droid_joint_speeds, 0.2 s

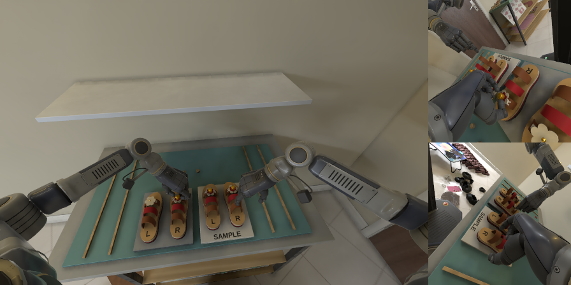R joints 51 71 -90 99 101 -71 -56, 399 -100 138, 0 0 -100, -17 99 0, 43, tips 15 7 125, 15 87 125, 7 43 74, -10 40 66, -22 39 59. L joints 53 68 -93 83 107 -76 -79, 431 156 87, -2 -3 -100, 26 96 -4, 11, tips 17 -29 106, 17 -66 108, 6 -43 74, -10 -40 66, -22 -39 59. Torso joints 602. Base. Camera 117 5 669, 73 4 -68, 5 -100 0

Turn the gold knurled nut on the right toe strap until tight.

[0.00, 0.00, 0.00, 0.00, 0.00, 0.00, 0.00, 0.56, 0.000, 0.000, 0.000, 0.000, 0.000, 0.000, 0.000, 0.000, 0.000, 0.000, 0.000, 0.000, 0.000, 0.000, 0.000, 0.27, -0.05, -0.07, 0.31, -0.23, 0.38, 0.61, 0.89, 0.000, 0.000, 0.000, 0.000, 0.000, 0.000, 0.000, 0.000, 0.000, 0.000, 0.000, 0.000, 0.000, 0.000, 0.000, 0.002, 0.000, 0.000, 0.00]
